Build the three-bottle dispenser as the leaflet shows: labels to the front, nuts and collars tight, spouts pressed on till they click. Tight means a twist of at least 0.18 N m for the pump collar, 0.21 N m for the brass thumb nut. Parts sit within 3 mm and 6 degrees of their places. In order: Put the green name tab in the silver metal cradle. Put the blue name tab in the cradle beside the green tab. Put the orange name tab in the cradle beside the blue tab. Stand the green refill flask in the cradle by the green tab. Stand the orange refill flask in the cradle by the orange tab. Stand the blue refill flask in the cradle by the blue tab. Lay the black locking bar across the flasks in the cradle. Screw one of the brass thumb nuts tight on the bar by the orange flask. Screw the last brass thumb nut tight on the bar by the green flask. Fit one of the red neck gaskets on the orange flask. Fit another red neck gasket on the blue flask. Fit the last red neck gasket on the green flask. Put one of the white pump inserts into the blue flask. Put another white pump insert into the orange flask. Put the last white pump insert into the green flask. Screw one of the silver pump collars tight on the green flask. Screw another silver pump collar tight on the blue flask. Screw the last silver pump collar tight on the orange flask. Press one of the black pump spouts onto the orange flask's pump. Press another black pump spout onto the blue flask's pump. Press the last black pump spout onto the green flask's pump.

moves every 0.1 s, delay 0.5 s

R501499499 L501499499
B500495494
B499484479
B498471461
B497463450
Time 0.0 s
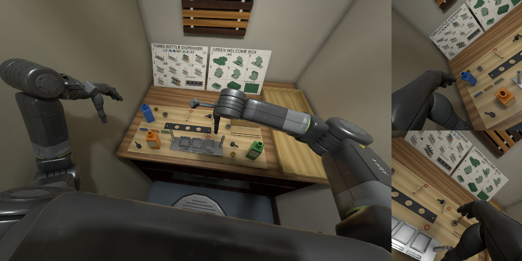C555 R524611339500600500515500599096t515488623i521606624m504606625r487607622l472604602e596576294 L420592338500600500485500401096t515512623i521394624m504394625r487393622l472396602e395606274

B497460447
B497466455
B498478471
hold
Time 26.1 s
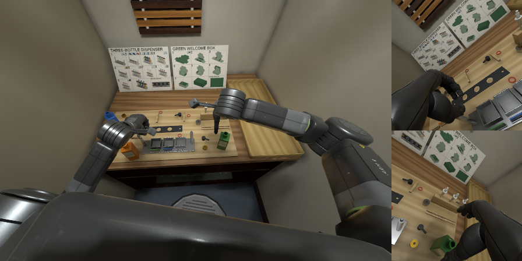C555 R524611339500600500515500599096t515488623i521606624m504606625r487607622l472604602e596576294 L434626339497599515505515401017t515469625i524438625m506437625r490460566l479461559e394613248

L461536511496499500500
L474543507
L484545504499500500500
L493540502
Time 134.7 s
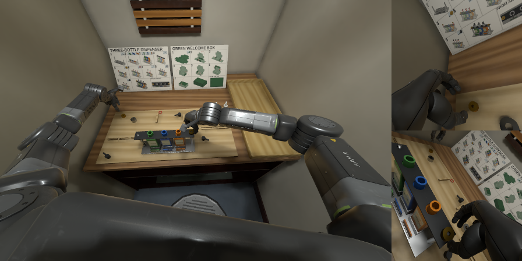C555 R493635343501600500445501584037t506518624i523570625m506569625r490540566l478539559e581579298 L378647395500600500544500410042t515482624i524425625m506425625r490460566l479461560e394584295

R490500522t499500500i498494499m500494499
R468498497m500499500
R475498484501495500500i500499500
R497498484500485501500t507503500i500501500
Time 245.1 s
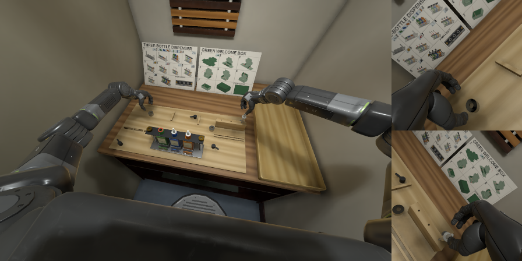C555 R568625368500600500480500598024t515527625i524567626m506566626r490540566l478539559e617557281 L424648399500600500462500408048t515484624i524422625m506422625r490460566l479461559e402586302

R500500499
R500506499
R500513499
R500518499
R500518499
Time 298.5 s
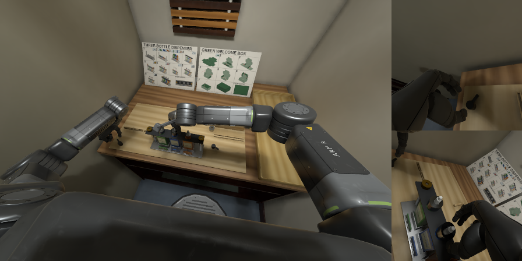C555 R473631341501600500452500588043t512516624i523574626m506574625r490540566l479539560e561574305 L391650341500600500593500536036t516478624i524427626m507428626r490459566l478461559e386594278

R501500523m500495499
R476499506m500499500
R466498487e469510500
R479499475e484508499
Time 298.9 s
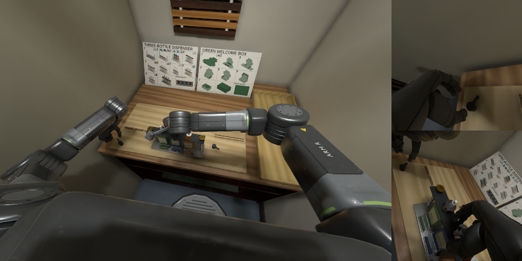C555 R476631335500600501452499588044t515519624i524575626m507580626r490540566l479539560e569573304 L391650342500600500593500536036t516478624i524427626m507428626r490459566l478461559e388594278

R502499475e504500500
R527499492
R536499510
R523500523
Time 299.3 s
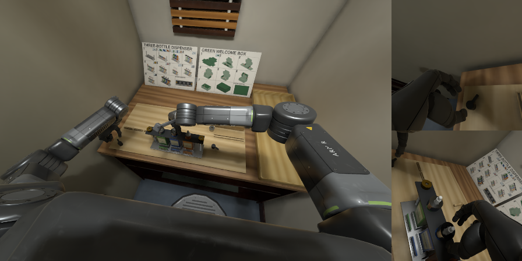C555 R474631341501600500452500588043t512517624i523574626m506574625r490540566l479539560e562574305 L391650341500600500593500536036t516478624i524427626m507428626r490459566l478461559e386594278

R501500523m500495499
R476499507m500499500
R466499487e470512499
R480499474e485510498
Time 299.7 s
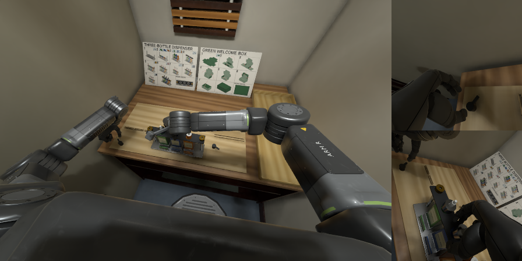C555 R476631336500600501452499588043t515519624i524576626m507580626r490540566l479539560e569572305 L391650342500600500593500536036t516478624i524427626m507428626r490459566l478461559e388594278

R502499475e505501499
R526499492
R535499511
R524500524
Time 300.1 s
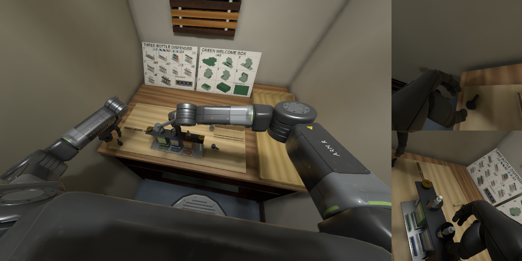C555 R474631341501600500452500588043t512516624i523574626m506574625r490540566l479539560e561573305 L391650341500600500593500536036t516478624i524427626m507428626r490459566l478461559e386594278

R501501523m499495499
R477499506m500499500
R467498489e470509500
R485498485e488504500
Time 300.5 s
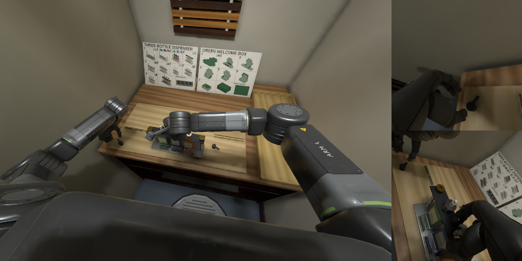C555 R476631335500600501452499588043t515519624i524575626m507580626r490540566l479539560e569573305 L391650342500600500593500536036t516478624i524427626m507428626r490459566l478461559e388594278

R509498492e509498500
R517499498
R510499499
hold
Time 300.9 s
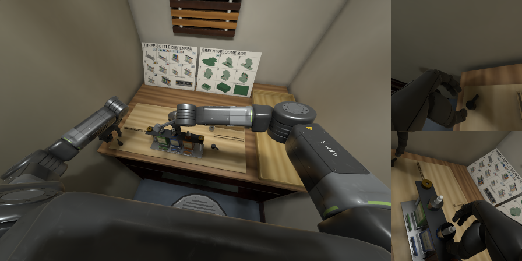C555 R474632341501600500452500588043t512517624i523574626m506574625r490540566l479539560e561573305 L391650341500600500593500536036t516478624i524427626m507428626r490459566l478461559e386594278

hold
hold
hold
R507499502
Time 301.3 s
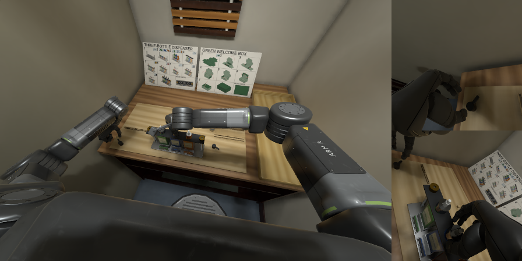C555 R475631338500600500452500588040t515519624i523574626m506574625r490540566l479539560e565573305 L391650342500600500593500536036t516478624i524427626m507428626r490459566l478461559e387594278

R512499506
R510499511
R501499511
R483499500
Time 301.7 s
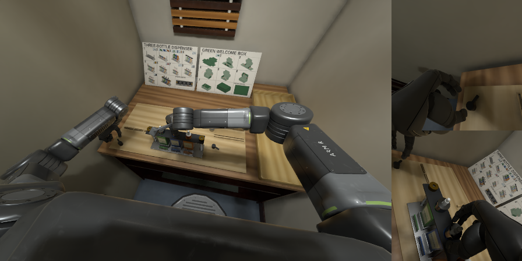C555 R475631338500600500452500588040t515519624i523574626m506574625r490540566l479539560e565573305 L391650342500600500593500536036t516478624i524427626m507428626r490459566l478461559e387594278

R471499485e474510499
R481499474e485511498
R501498474t504505500e505508497
R525499492
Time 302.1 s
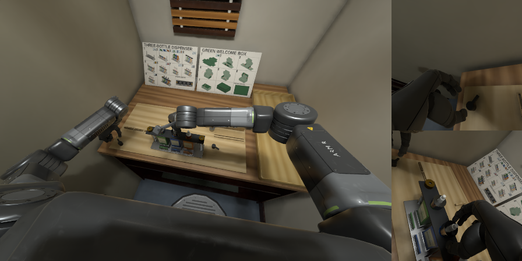C555 R478632342500600500452500588040t515519624i523574626m506574625r490540566l479539560e567572305 L391650342500600500593500536036t516478624i524427626m507428626r490459566l478461559e387594278

R535499511
R524501523m499496499
R502501523t499500500m499495499
R476499506m500499500
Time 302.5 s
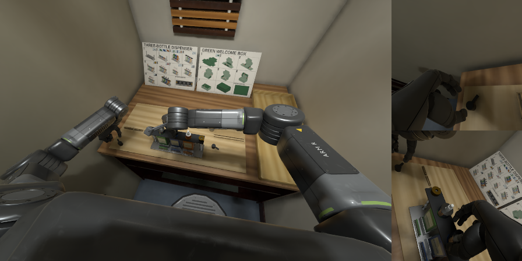C555 R471631336501600500452500588041t515519624i523574626m506574625r490540566l479539560e563575304 L391650341500600500593500536036t516478624i524427626m507428626r490459566l478461559e387594278

R466498487e469510500
R479499474t501500500e484509499
R502498475t504504500e506502499
R526499492e524495499
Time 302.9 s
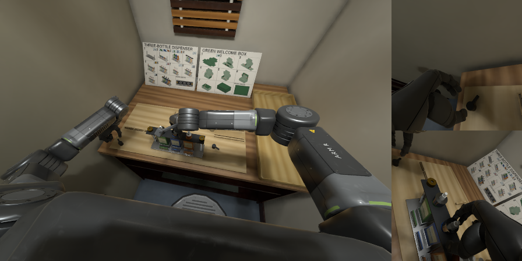C555 R479632340500600500452500588040t516520624i524575626m506575625r490540566l479539560e568574304 L391650342500600500593500536036t516478624i524427626m507428626r490459566l478461559e387594278

R536499511
R524501523
R501501522m499495499
R476499506m500499500
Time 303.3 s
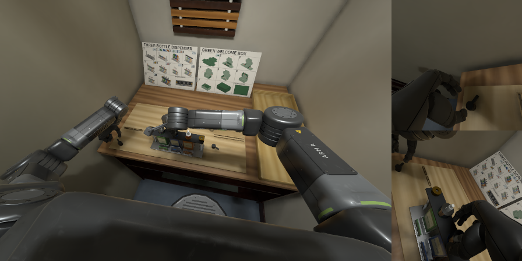C555 R471631336501600500452500588041t514519625i523574626m506574626r490540566l479539560e563575304 L391650341500600500593500536036t516478624i524427626m507428626r490459566l478461559e387594278

R466499488e469510500
R479499475e484509499
R502499475e505502499
R526499492e524495499
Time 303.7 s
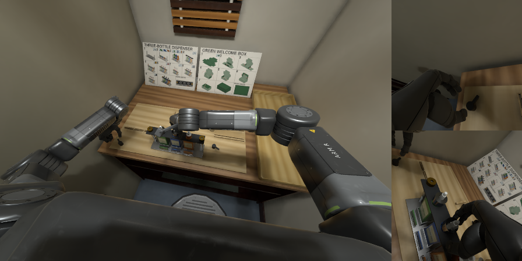C555 R479632340500600500452500588041t515519625i524575626m506575626r490540566l479539560e568574304 L391650342500600500593500536036t516478624i524427626m507428626r490459566l478461559e387594278

R536499511
R523500523m499496499
R502500523m499495498
R476499506
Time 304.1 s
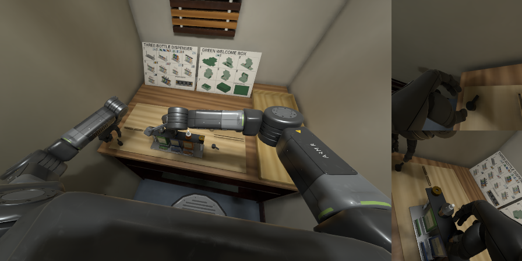C555 R471632336501600500452500588041t515519625i523574626m506574626r490540566l479539560e563575304 L391650341500600500593500536036t516478624i524427626m507428626r490459566l478461559e387594278

R466499487m500500499e469510500
R479499474m500501501e484509499
R501499474m500501501e505502499
R526499493
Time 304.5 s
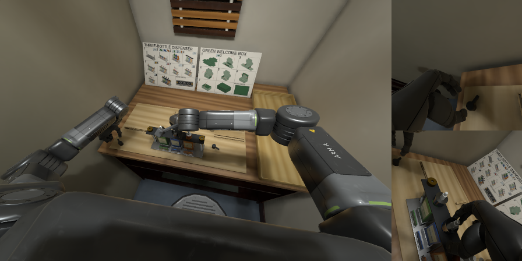C555 R479632340500600500452500588041t515519625i524575626m506575626r490540566l479539560e568574304 L391650342500600500593500536036t516478624i524427626m507428626r490459566l478461559e387594278

R536499511
R524500524
R502500523m500495499
R476499506m500499500
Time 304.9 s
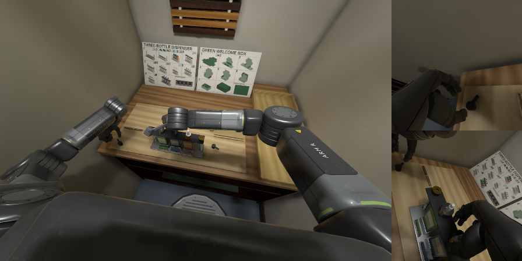C555 R471632336501600500452500588041t515519625i523574626m506575625r490540566l479539560e563575304 L391650341500600500593500536036t516478624i524427626m507428626r490459566l478461559e387594278

R466499487e469510500
R479499474e484508499
R502498475e506501499
R526498493
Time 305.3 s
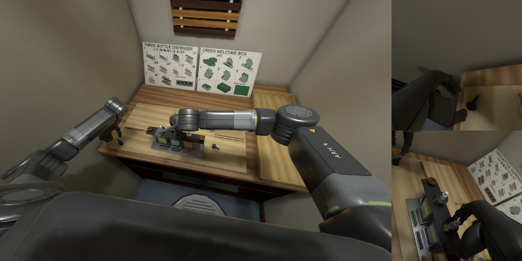C555 R479632340500600500452500588041t515519625i524575626m506575626r490540566l479539560e568573304 L391650342500600500593500536036t516478624i524427626m507428626r490459566l478461559e387594278

R536499511
R524500524m499496499
R502500524m499495499
R476499507
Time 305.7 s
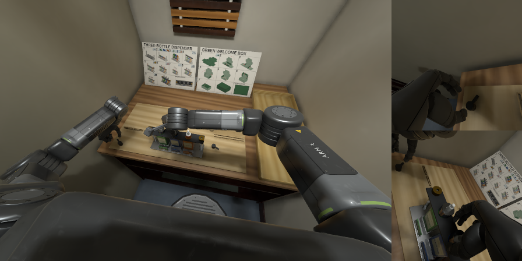C555 R471632336501600500452500588041t515519625i523574626m506574626r490540566l479539560e563575304 L391650341500600500593500536036t516478624i524427626m507428626r490459566l478461559e387594278

R466499487m500500499e469510500
R479499474e485508499
R501498473m500501500e505501499
R526498492
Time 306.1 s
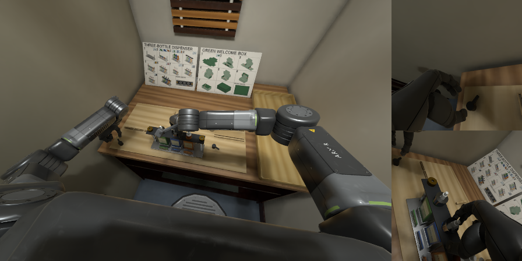C555 R479632340500600500452500588041t515519625i524575626m506575626r490540566l479539560e568573304 L391650342500600500593500536036t516478624i524427626m507428626r490459566l478461559e387594278

R535499511
R524501524m499495499
R502500523m500495499
R476498506m500499500
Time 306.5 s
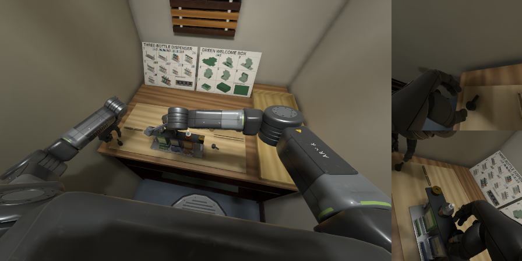C555 R471632336500600500452500588041t515518625i523574626m506574625r490540566l479539560e563575304 L391650341500600500593500536036t516478624i524427626m507428626r490459566l478461559e387594278

R467498489500499500500e470510500
R485499485500493500500
R509500491501486501500
R519500498501483501500
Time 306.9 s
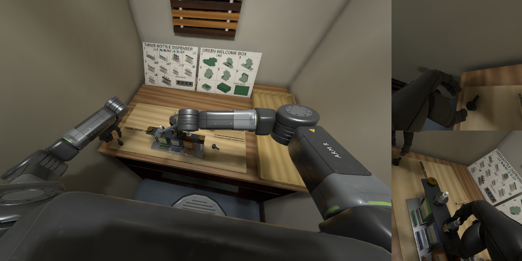C555 R479632340500600500452500588041t515519625i524575626m506575625r490540566l479539560e568573304 L391650342500600500593500536036t516478624i524427626m507428626r490459566l478461559e387594278

R512500499500483501500
R503499499500489500500
hold
hold
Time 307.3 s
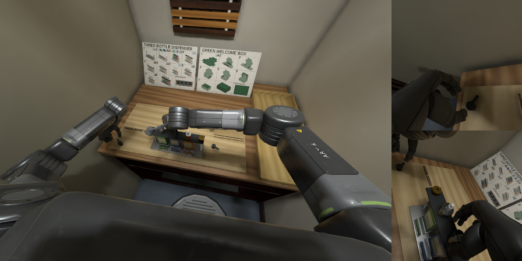C555 R472632338501600500447500585041t515518625i523574626m506574625r490540566l479539560e566575304 L391650341500600500593500536036t516478624i524427626m507428626r490459566l478461559e387594278

hold
hold
R502499499
Rt500503500i500497500m500497500
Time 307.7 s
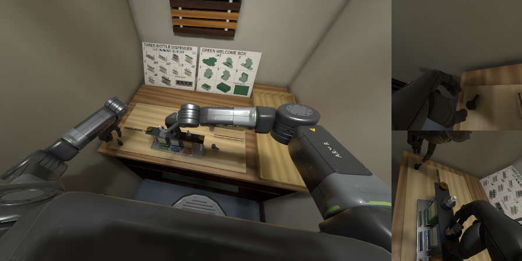C555 R475632338500600501431500573040t515519625i523574626m506574625r490540566l479539560e569573304 L391650342500600500593500536036t516478624i524427626m507428626r490459566l478461559e386594278

R501499498499499500500t500505500i500494500m500495500
Rt500505500m500495500
R501499499t500505500i500494500m500495500
Rt500505500i500499500m500499500
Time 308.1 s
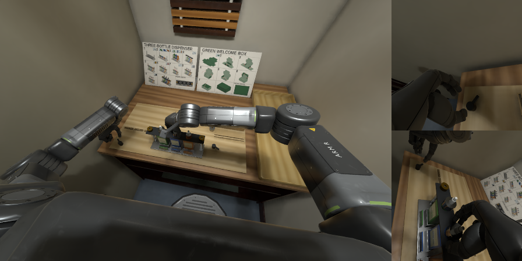C555 R475632338500600501432500573040t515519625i523574626m506574625r490540566l479539560e569573304 L391650342500600500593500536036t516478624i524427626m507428626r490459566l478461559e387594278

Rt500506499i500497499m500498499
Rt501515496i499492498m500493498r500500498l500500498
Rt502524492i499487496m500488495r500500497
R501499499501502500500t502525492i498486496m500487495r500500497l501500497
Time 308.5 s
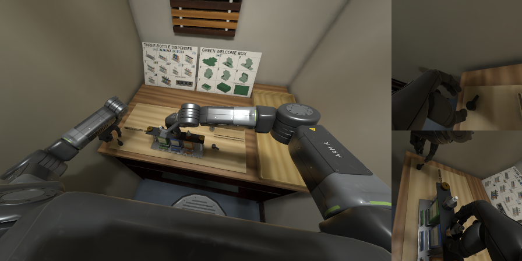C555 R475633338500600500431500572031t515524625i524569626m506569626r490540566l479539560e569573304 L391650342500600500593500536036t516478624i524427626m507428626r490459566l478461559e387594278

R500499499501508500500t502525492i498485496m500486495r500500497
R500498499500515500500r500500497l501501497
R500498499500520500500r500500497
R501499499500521500500t504525491r500500497l500500498
R501499499500520500500r500501497l500500498
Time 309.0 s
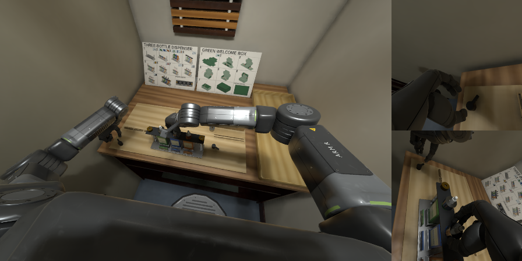C555 R475633338500600500432500573027t515526624i524568625m506569625r490540563l479539557e569573304 L391650342500600500593500536036t516478624i524427626m507428626r490459566l478461559e387594278

R502499499500519500500
R502499498501519500500t509526492i498488497r500501498l500501498e486508498
R502498498501518500500
R502498499500518499500t512525492m498484494r499501499
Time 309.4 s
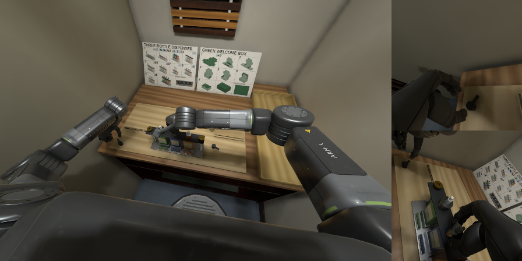C555 R475633338500600500452500587027t511526624i524566625m507569625r490540560l479540554e566575304 L391650342500600500593500536036t516478624i524427626m507428626r490459566l478461559e387594278

R502499499499516499500
R503499499500510500500t514525492r500501499l500501499
R503499498500505500500
hold
